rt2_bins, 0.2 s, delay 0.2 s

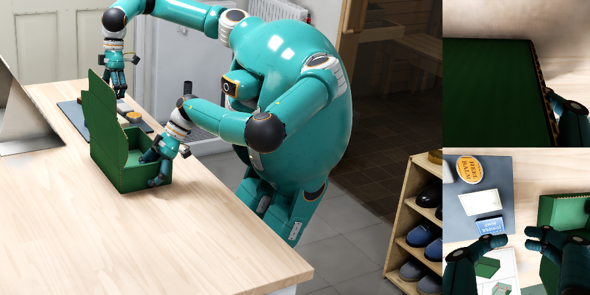R 461 -214 131, 10 18 -98, -3 98 18, 24, tips 0 -21 129, 12 20 131, -12 20 131. L 486 106 16, 53 3 -85, 0 100 4, 10, tips 0 22 132, 12 -5 130, -12 -4 128. Base. Camera 1115 1517 900, -47 -77 -44, -87 49 7

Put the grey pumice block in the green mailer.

0 128 128 128 128 128 128 207 128 128 128 128 128 128 128 128 128 128 128 128 128 128 128 183 128 124 127 128 126 128 128 126 128 128 128 128
